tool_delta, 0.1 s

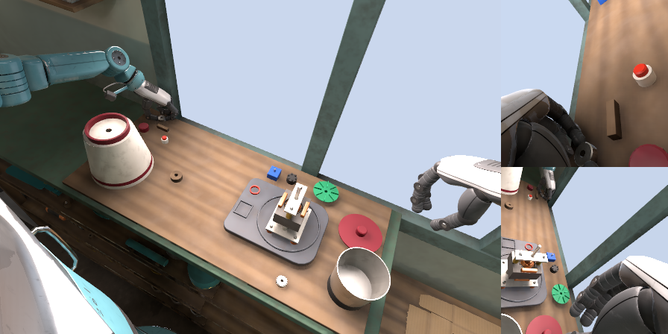R 293 361 229, 0 100 0, -30 0 95, 17, tips 15 31 124, 24 62 126, 7 63 125. L -242 648 728, 1 100 0, -100 1 -5, 10, tips 17 -28 107, 18 -64 108, 6 -43 74. Base. Camera 657, 5 76 64, 100 -7 0

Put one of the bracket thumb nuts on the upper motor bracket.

R500500500500500500501t500500500i500500500m500500500 L500500501500500500498t500498498i501503498m500500498 B500500500
